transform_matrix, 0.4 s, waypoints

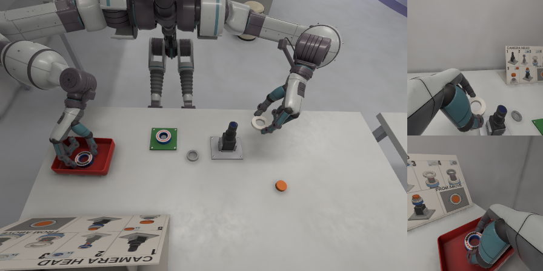R 688 -276 25, 45 33 -83, 63 -77 3, 32, tips 22 23 153, 21 94 155, 9 56 78. L 655 320 182, 8 -55 -83, -99 -10 -3, 30, tips 20 -23 153, 22 -93 155, 9 -56 79. Camera 1071 64 720, -56 10 -83, 6 100 8
right matrix: 0.630 0.631 0.452 0.688 0.538 -0.775 0.333 -0.276 0.561 0.033 -0.827 0.025; gripper: 0.032; thumb: 0.022 0.023 0.153; index: 0.021 0.094 0.155; middle: 0.009 0.056 0.078
left matrix: 0.070 -0.994 0.081 0.655 -0.832 -0.103 -0.546 0.320 0.551 -0.029 -0.834 0.182; gripper: 0.030; thumb: 0.020 -0.023 0.153; index: 0.022 -0.093 0.155; middle: 0.009 -0.056 0.079

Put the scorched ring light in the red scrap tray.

right matrix: 0.630 0.631 0.452 0.688 0.538 -0.775 0.332 -0.276 0.560 0.034 -0.828 0.025; gripper: 0.036; thumb: 0.022 0.020 0.153; index: 0.021 0.098 0.155
left gripper: 0.016; thumb: 0.022 -0.040 0.150; index: 0.024 -0.075 0.152; middle: 0.009 -0.055 0.079
